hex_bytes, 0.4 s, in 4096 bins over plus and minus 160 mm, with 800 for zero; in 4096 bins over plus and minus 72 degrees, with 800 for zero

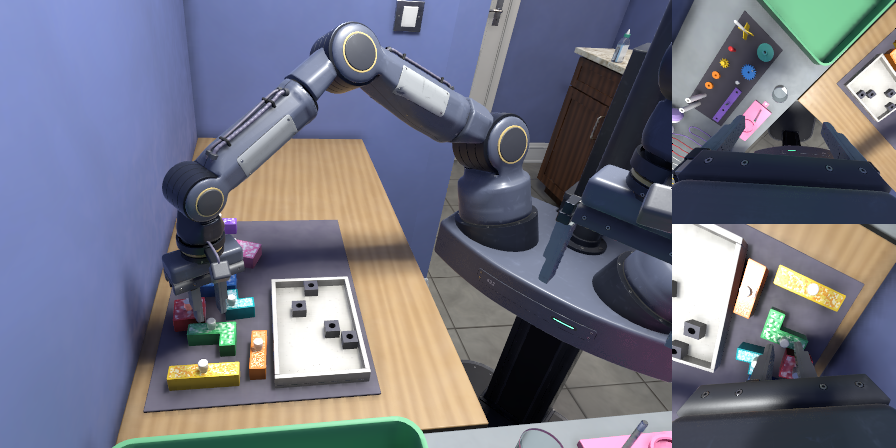R -170 550 550, 1 100 0, -82 1 -58, 28. L 289 293 333, 0 100 0, -71 0 70, 110. Base. Camera 627, 4 56 83, 100 -7 0

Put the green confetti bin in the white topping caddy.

7F680481E800800800BF0800800800800800800000800800800
